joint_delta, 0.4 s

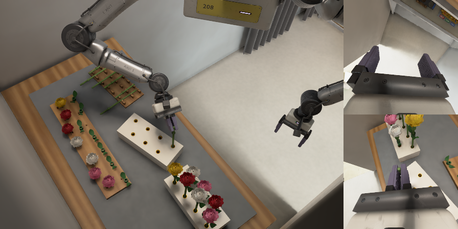R joints 40 49 -99 122 -23 -47 82, 371 -115 1036, 66 48 -58, 58 -81 0, 6. L joints 46 71 -115 120 5 -39 71, 253 338 956, 31 -14 -94, -42 -91 0, 94. Torso joints 609. Base. Camera 1001 1 2131, -53 -10 -84, -22 98 2

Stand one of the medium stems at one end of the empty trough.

R472479500439451530536499 L501501500501501499499500 B500500500
